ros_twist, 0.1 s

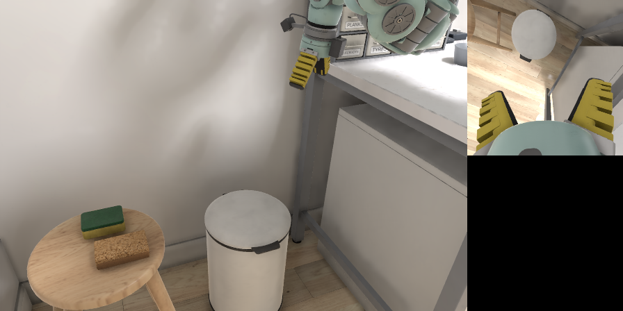R 147 -298 773, 8 -10 -99, -82 -57 -1, 85. Camera 586 389 1038, -30 -81 -50, -94 35 0

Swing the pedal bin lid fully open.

twist: {linear: {x: 0.081, y: 0.063, z: -0.167}, angular: {x: -0.51, y: -0.25, z: -0.27}}
gripper: {position: 0.045}
